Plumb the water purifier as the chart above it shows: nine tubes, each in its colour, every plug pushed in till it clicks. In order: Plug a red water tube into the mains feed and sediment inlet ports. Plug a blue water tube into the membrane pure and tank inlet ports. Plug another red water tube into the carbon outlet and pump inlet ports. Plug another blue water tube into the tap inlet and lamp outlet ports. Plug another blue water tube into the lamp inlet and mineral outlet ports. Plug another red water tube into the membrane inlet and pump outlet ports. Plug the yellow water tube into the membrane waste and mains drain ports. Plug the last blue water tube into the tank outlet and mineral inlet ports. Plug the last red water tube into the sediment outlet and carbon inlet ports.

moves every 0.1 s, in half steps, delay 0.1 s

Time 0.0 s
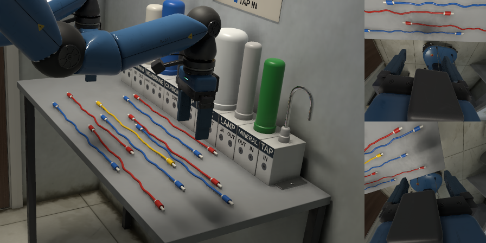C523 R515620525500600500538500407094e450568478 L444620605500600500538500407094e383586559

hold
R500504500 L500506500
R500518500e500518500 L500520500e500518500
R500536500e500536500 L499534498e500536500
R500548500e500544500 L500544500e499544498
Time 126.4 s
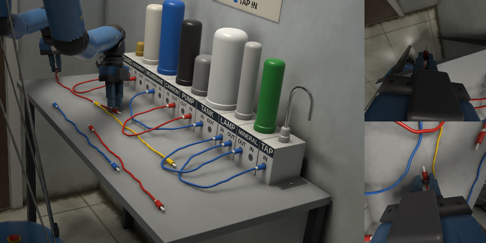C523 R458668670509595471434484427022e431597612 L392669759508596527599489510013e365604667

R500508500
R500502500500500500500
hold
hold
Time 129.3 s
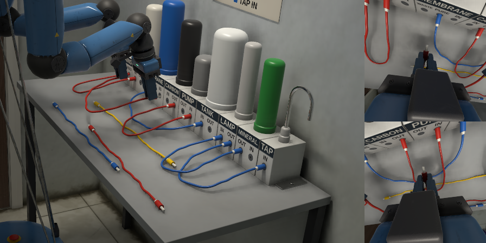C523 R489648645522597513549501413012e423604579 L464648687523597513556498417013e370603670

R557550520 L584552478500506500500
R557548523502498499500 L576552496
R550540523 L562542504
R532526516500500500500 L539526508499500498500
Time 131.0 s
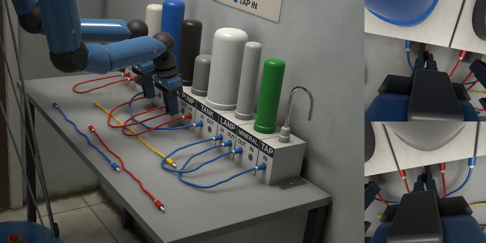C523 R506661652520597514552502415012e435602590 L486661685523597511552498414013e392599672

R517498509 L518500511500498500500
R518498511 L518500511
R520498511 L519498512
R524498514 L524498514
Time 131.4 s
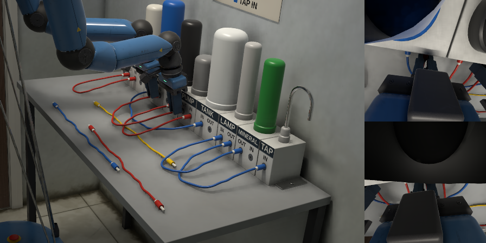C523 R509661654518598513552502415012e438601593 L489661687523597511552498415013e396598673

R524500514 L524498514502500499500
R527500515 L525498516
L520500511
R517498509
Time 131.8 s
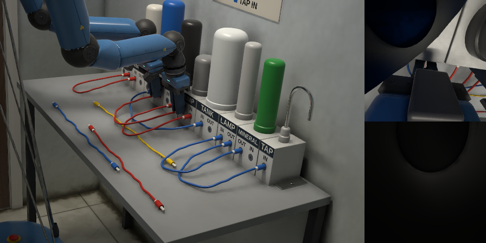C523 R511661655516598513552502415012e442600595 L491661688521597511552498415013e400597673

R509498504 L510500506
R503498501 L504500502
R499498498 L500500500
R496498498 L496500498
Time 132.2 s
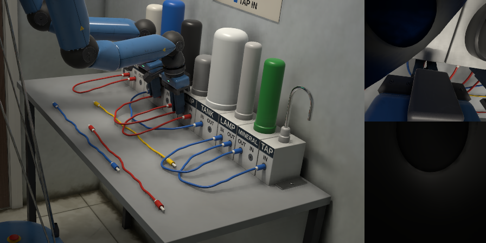C523 R511661655517598513552502415012e441600595 L491661688522597511552498415013e399597673

R496498498
hold
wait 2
R496498498500500500515 L497500499500500500515
R496498498500500500509 L496500498500500500509
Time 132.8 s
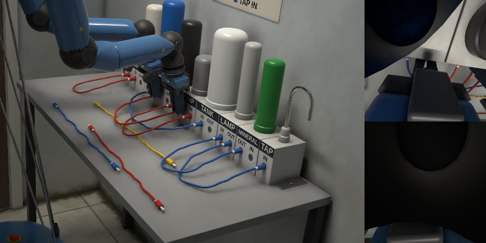C523 R511661655519597514552502415012e440600594 L491661688523597512552498415013e398598673

hold
hold
hold
L500498500
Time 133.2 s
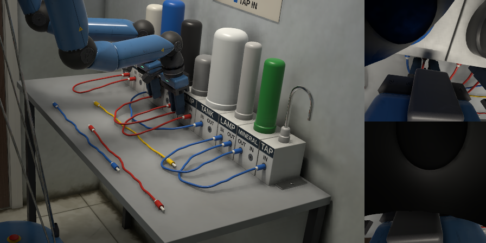C523 R510661655519597514552502415021e439601594 L490661687523597512552498415022e397598673

R499498498 L500496500
R494486494 L494484497
R485470486498502501500 L482470492500498500500
R478460462498510501500 L463460487500488500500
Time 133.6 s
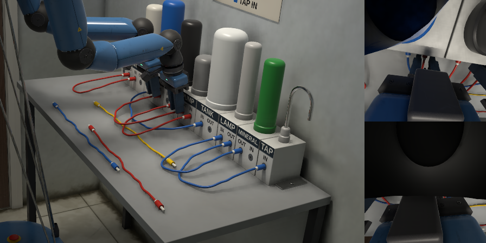C523 R509659654518597514552502415021e439601593 L489659687523597512552498415022e396598673

R478458437500520500500 L448458486500478500500
R482472416500532500500 L443472489500466500500
R493488410499542498500 L442488491501456502500
R500498419497546499500 L450498496501452502500
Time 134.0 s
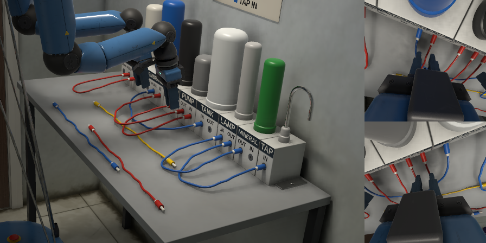C523 R505652639521597510535502406021e431603586 L478652684520597516569498427022e388601671

R504500434497546499500 L458500499501450502500
R504500442499546498500 L465502499499450503500
R502500446499546498500 L465502499498450501500
R502500446497544499500 L464500497500452500500
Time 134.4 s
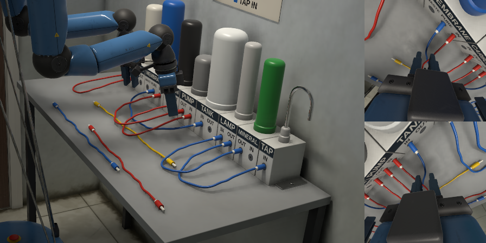C523 R506652624524597501500501400021e426603581 L469652683512597522591499458022e383602670

R502502446498544501500 L464500497501452502500
R502504446500546500500 L466502496501450502500
R499504445499546498500 L465506495500450500500
R499504445497546499500 L463506496500452500500
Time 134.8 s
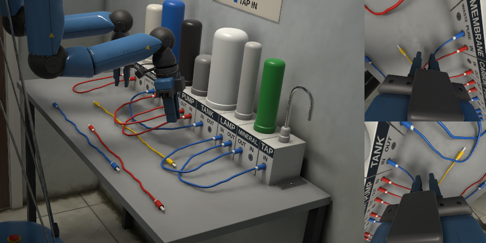C523 R506652612523597493466501406021e424604579 L461652683502597526600499495022e380602670

R499506445497546499500 L464506497501452502500
R497508442497544499500 L463506496499450503500
R497510437497544499500 L460510495498452501500
R498514432499544498500 L455516493500452500500
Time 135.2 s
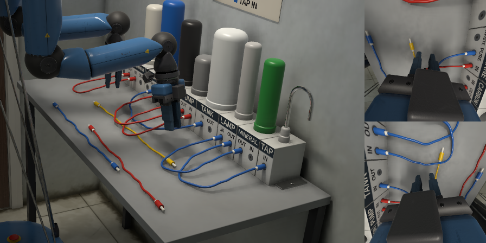C523 R506654600519597484436500423021e422604578 L453654682492597524595500532022e378603669

R496518429499542498500 L452520493501454502500
R497518442499532498500 L462516494500466500500
R500512459500520500500 L473512497500478500500
R500506479498510501500 L487506498500488500500
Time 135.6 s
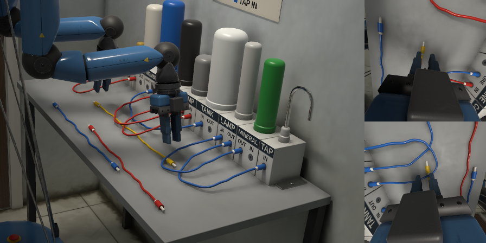C523 R506658586515597479417500444021e420604578 L444658680485597521581500558022e373603670

hold
hold
R500498500
R498498501
R493500511
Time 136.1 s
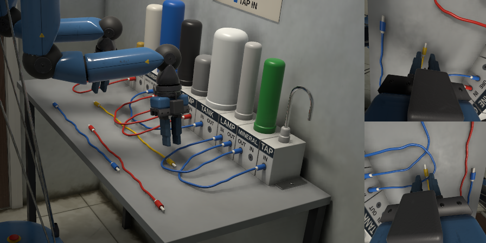C523 R506658584514597478416500446021e420604578 L443658680484597520579500561022e372603670

R486502524 L500502500
R475506537 L500506500
R470514545 L500514500
R479530535 L500530500
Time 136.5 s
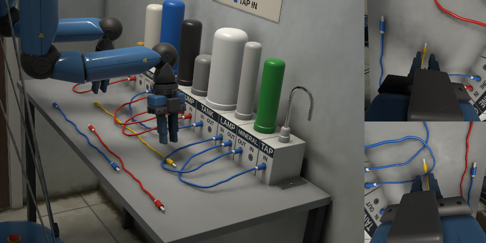C523 R503659589514597478416500446021e419604577 L443659680484597520579500561022e372603670

R489544520 L500544500
R495546507 L500546500
R498542501 L500542500
R501530497502502499500 L500530500
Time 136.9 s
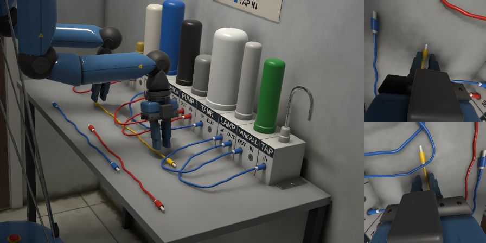C523 R499667594514597478416499446021e418603576 L443667680484597520579500561022e373603670

R504516495 L500516500
R509506488 L500506500
R513502479
R517500470
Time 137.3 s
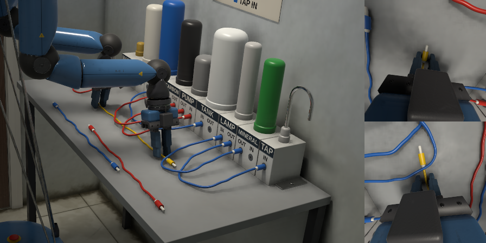C523 R500672593514597478415500447021e419603577 L443672680484597520579500561022e373603670

R521500465
R521500468
R516500475500500500478 L500502500500500500478
R509500483
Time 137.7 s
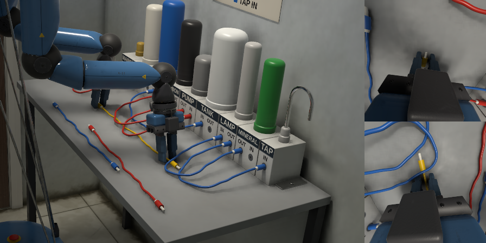C523 R504672586514597479415500447021e420604578 L443672680484597520579500561022e373603670

R505500493
hold
hold
hold
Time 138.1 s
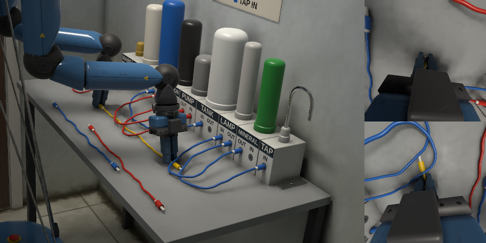C523 R506672584514597479415500447005e421604578 L443672680484597520579500561013e373603670

hold
hold
R500500500500500500519
hold
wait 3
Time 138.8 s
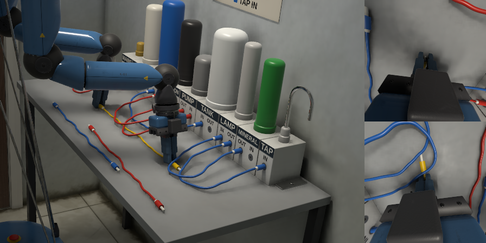C523 R506672584514597479415500447008e421604578 L443672680484597520579500561013e373603670

hold
hold
hold
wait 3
R500496500
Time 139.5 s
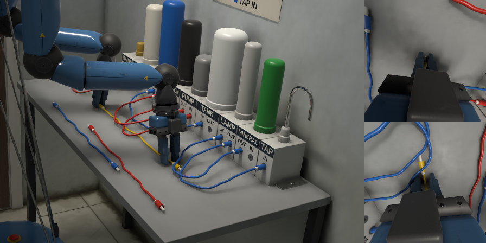C523 R506672584514597479415500447024e421604578 L443672680484597520579500561013e373603670

R500486500
R500472500
R503458501
R501450502
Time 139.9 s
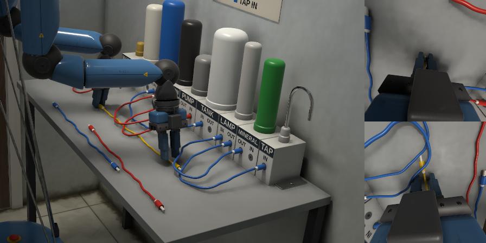C523 R506667584514597479415500447024e420604578 L443672680484597520579500561013e373603670

R500454500
R500466500
R500480500
hold
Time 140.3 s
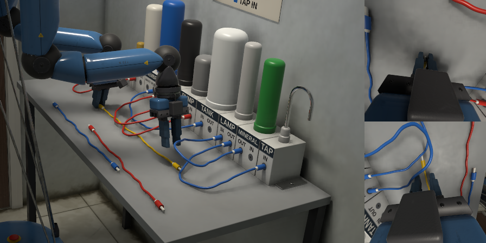C523 R506658584514597479415500447024e420604578 L443672680484597520579500561013e373603670

hold
hold
hold
R498500505500500500497 L495498507
R495500512 L489496518
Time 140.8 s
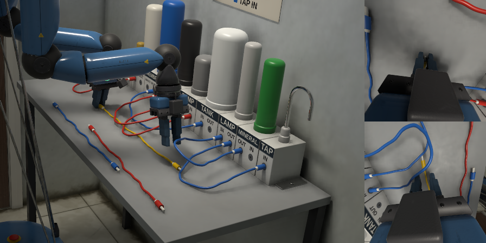C523 R506658584514597479415500447024e420604578 L443672680484597520579500561013e373603670

R489500520 L481496531
R484498525 L472496544
R482498529 L468496548
R484500528 L470496545
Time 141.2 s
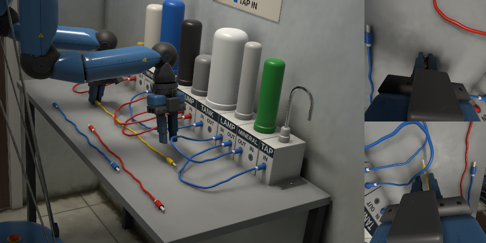C523 R503658589514597478415500447021e419604577 L438671688485597520579500561013e369604670

R489500522500498500500 L478498533
R493500516 L485500522
R495500507500500500500 L494500513
hold
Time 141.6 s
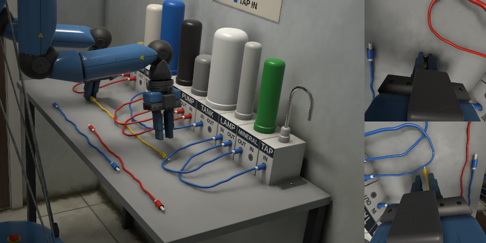C523 R500658593514597478416500446021e418603577 L433671694485597520579500561013e364604670

hold
hold
hold
R500514500
R503528501500498500500
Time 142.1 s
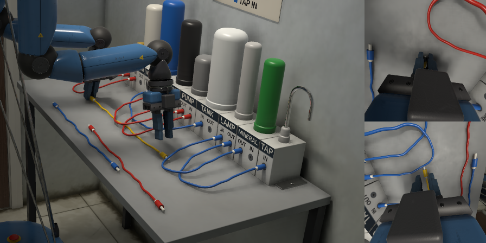C523 R500658593514597478416500446021e418603576 L433671695484597520579500561013e364604670

R503542501
R501550502500498500500
R501544502
R500532500500498500479
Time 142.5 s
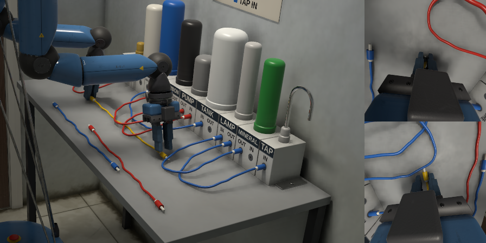C523 R501668593514597478416500445021e418603577 L433671695484597520579500561013e364604670

R500518500
R500508500
hold
hold
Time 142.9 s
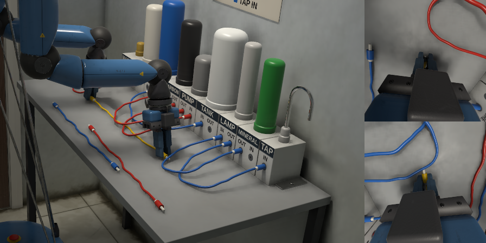C523 R501672594514597478417500444013e419604577 L433671695484597520579500561013e364604670

hold
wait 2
R497480499 L499480498500502500500
R496456500500496500500 L498458497500506500500
R492436502500486500500 L495442496501514502500
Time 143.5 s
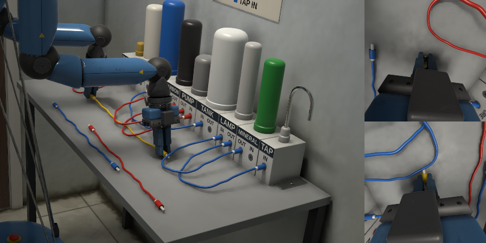C523 R501669593514597479417500444012e418604577 L433668694485597521580500560013e364604670

R485428506500478500500 L493434495501522502500
R480438514500468500500 L493440499500534500500
R479452519500458500500 L492454502500546500500
R478460522500454500500 L493462504501550502500
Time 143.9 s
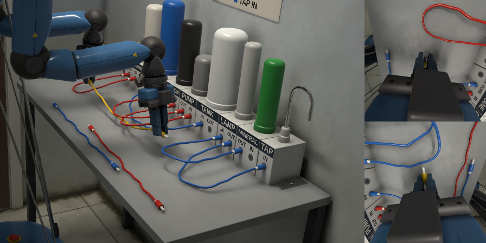C523 R497655596519597482430500428012e414603575 L432654694490597524591500542013e360603669

R475462525500454500500 L496464505501552502500
R470468536500454500500 L495468507500552500500
R465476547500452500500 L493474511500550500500
R457482561500452500500 L490482515500552500500
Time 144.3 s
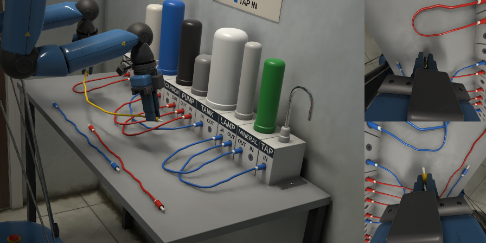C523 R491647602524596489460500408012e408602571 L431647695499597526600500503013e354603668

R452488573501454502500 L490488519500552500500
R450490579501454502500 L491490521500550500500
R450492581501454502500 L491492521500550500500
R455496590501458502500 L497496527500546500500
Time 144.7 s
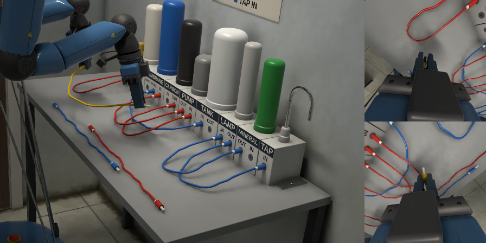C523 R480644618526596498495500400012e408602565 L428644699509597524594500465013e347602665

R462502600501462502500 L505500534500542500500
R468506610501468502500 L514506540503536501500
R473510619501470502500 L518510547503532501500
R474512620501472502500 L519510549500532500500
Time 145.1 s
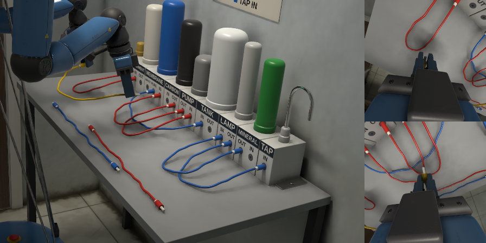C523 R471645641526597505522499403012e416603568 L430645707516596521579500438013e348602662

R474512620503472501500 L518510547500532500500
R474510620503472501500 L516510548500532500500
R476510619501472502500 L519510549500530500500
R488518617501478502500 L523518556500524500500
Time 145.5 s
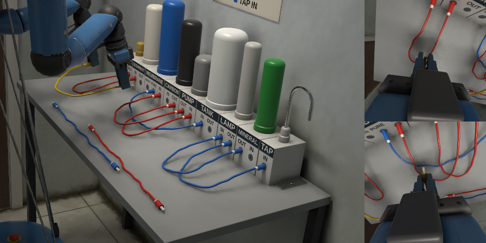C523 R465647667524597511543499410012e424603584 L434647718521597516561500421013e356603663

R501528612501484502500 L528530565500518500500
R518540609 L536540576500510500500
R530546602502498499500 L541546580
R537542585 L540542571
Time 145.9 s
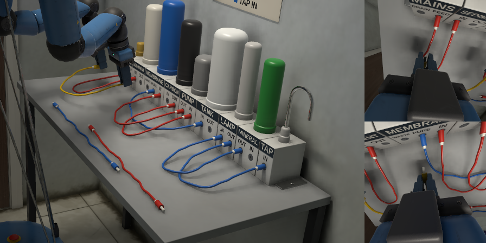C523 R466655691522597513552499415012e430599605 L441655734522597513552500414013e366604671

R535536563 L536534555
R530522536 L528522533
R521510516 L517512513
R512504505 L506504503
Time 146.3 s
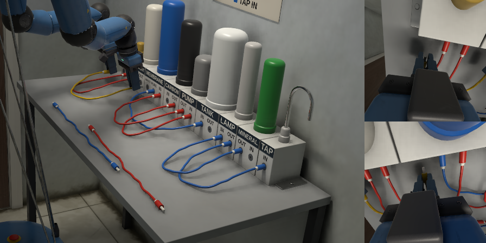C523 R473662703522597513552500415012e435592620 L448662744522597513552500414013e376602681

hold
L500498500
hold
hold
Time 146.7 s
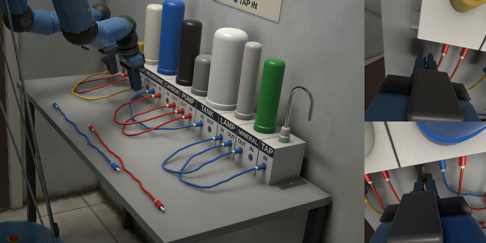C523 R474662704522597513552500415012e436592621 L448662745522597513552500415013e377602681

hold
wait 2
L498506501
L497516502
L495528503
